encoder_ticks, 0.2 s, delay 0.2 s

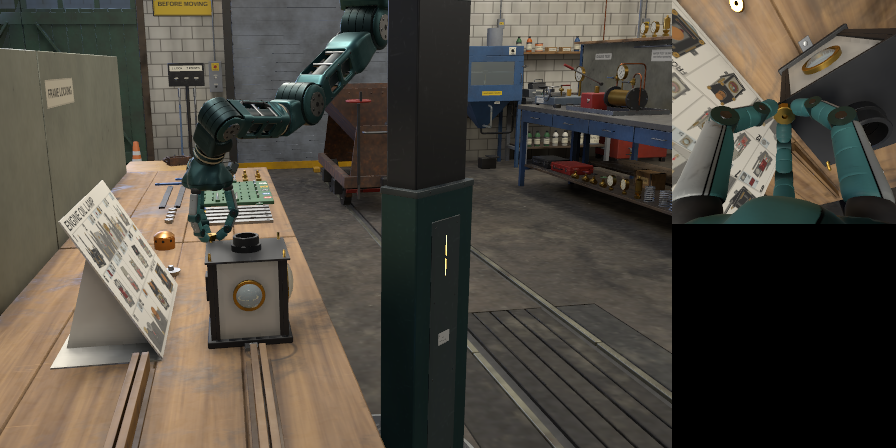R joints -103 55 40 -39 -108 -74, 27 537 187, 0 0 -100, -98 19 0, 18, tips 0 -16 152, 15 9 152, -16 9 152. Torso joints 786. Base. Camera -1067 1308 517, 67 -70 -23, -72 -69 -1
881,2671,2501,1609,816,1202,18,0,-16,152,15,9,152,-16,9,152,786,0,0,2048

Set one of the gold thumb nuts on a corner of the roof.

879,2655,2535,1602,827,1158,20,0,-17,152,16,9,152,-17,9,152,786,0,0,2048
